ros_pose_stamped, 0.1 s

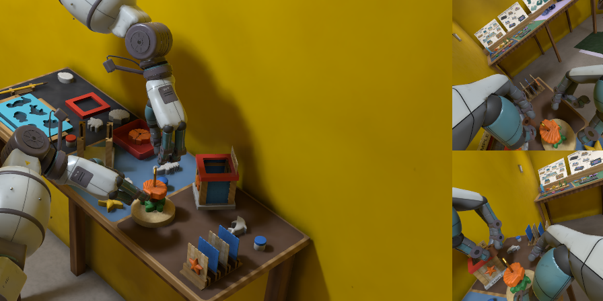R 571 67 102, 73 33 -60, 41 -91 0, 44, tips 22 13 153, 21 102 155, 9 54 91. L 649 84 170, 0 0 -100, -25 97 0, 11, tips 22 -40 153, 34 -72 155, 9 -71 154. Base. Camera 205 -1217 1166, 34 74 -58, 93 -35 10
right_pose: {position: {x: 0.5712, y: 0.0669, z: 0.1016}, orientation: {x: -0.874, y: -0.187, z: -0.439, w: 0.094}}
right_gripper: {position: 0.0444}
right_thumb: {thumb_x: 0.0218, thumb_y: 0.0131, thumb_z: 0.1531}
right_index: {index_x: 0.0211, index_y: 0.1023, index_z: 0.1550}
right_middle: {middle_x: 0.0088, middle_y: 0.0537, middle_z: 0.0908}
left_pose: {position: {x: 0.6492, y: 0.0836, z: 0.1700}, orientation: {x: -0.127, y: 0.992, z: 0.001, w: 0.000}}
left_gripper: {position: 0.0108}
left_thumb: {thumb_x: 0.0216, thumb_y: -0.0402, thumb_z: 0.1528}
left_index: {index_x: 0.0336, index_y: -0.0717, index_z: 0.1547}
left_middle: {middle_x: 0.0092, middle_y: -0.0712, middle_z: 0.1543}
base: {forward: 0.0000, left: 0.0000, turn_left: 0.000}

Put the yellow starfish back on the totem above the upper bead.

right_pose: {position: {x: 0.5347, y: 0.0851, z: 0.0767}, orientation: {x: -0.872, y: -0.193, z: -0.441, w: 0.092}}
right_gripper: {position: 0.0448}
right_thumb: {thumb_x: 0.0217, thumb_y: 0.0132, thumb_z: 0.1531}
right_index: {index_x: 0.0212, index_y: 0.1024, index_z: 0.1550}
right_middle: {middle_x: 0.0088, middle_y: 0.0547, middle_z: 0.0928}
left_pose: {position: {x: 0.6490, y: 0.0848, z: 0.1712}, orientation: {x: -0.127, y: 0.992, z: 0.000, w: 0.001}}
left_gripper: {position: 0.0000}
left_thumb: {thumb_x: 0.0222, thumb_y: -0.0492, thumb_z: 0.1506}
left_index: {index_x: 0.0329, index_y: -0.0658, index_z: 0.1527}
left_middle: {middle_x: 0.0083, middle_y: -0.0684, middle_z: 0.1524}
base: {forward: 0.0001, left: 0.0001, turn_left: 0.000}
